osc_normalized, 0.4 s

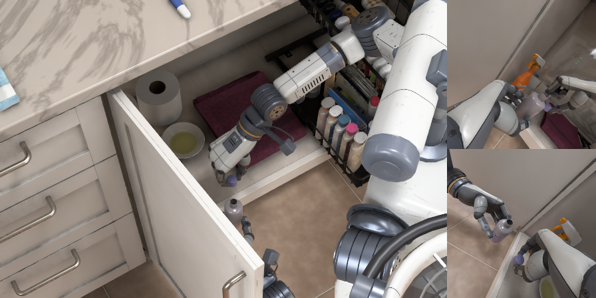R 407 -68 136, -1 4 -100, 56 83 2, 8, tips 15 29 124, 15 60 126, 7 45 63, -10 43 56, -22 42 51. L 367 13 115, 34 -90 -28, -93 -36 -1, 32, tips 14 -22 124, 23 -69 126, 3 -70 125, -13 -68 121, -28 -66 110. Camera 41 672 1585, 24 -47 -85, -91 -42 -2

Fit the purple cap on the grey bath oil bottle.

[-0.108, 0.226, 0.308, 0.027, 0.005, 0.406, 1.00, 0.000, 0.000, 0.000, 0.000, 0.000, 0.000, 0.000, 0.000, 0.000, 0.000, 0.000, 0.000, 0.000, 0.000, 0.000, 0.000, 0.000, 0.000, 0.000, 0.000, 0.000, 0.65, 0.000, 0.000, 0.000, 0.000, 0.000, 0.000, 0.000, 0.000, 0.000, 0.000, 0.000, 0.000, 0.000, 0.000, 0.000]
